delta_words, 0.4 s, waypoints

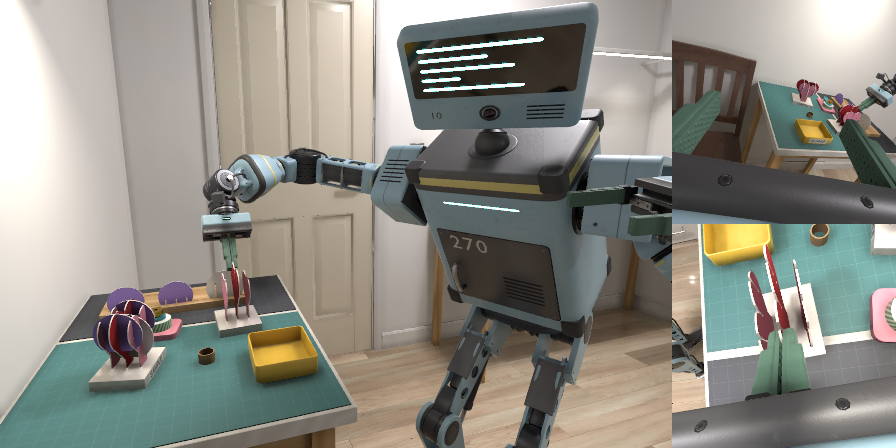R -242 276 904, 22 80 -56, -93 -1 -37, 1. L 330 88 497, -100 7 -2, -3 -10 99, 110. Base. Camera 1205, 0 20 98, 100 1 0

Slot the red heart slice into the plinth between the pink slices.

R left 1 down 11 away 1 cw 1 tipright 1 close 1 B500500500
